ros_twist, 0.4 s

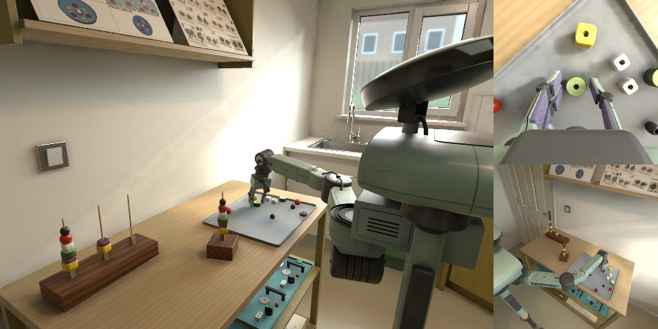R 770 -499 31, 26 -22 -94, -63 -77 0, 48. Base. Camera 131 656 574, 50 -82 -27, -85 -52 1

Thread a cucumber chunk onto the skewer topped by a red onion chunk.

twist: {linear: {x: 0.001, y: 0.001, z: -0.003}, angular: {x: 0.00, y: 0.00, z: 0.00}}
gripper: {position: 0.029}
cmd_vel: {linear: {x: 0.000, y: 0.000}, angular: {z: 0.000}}
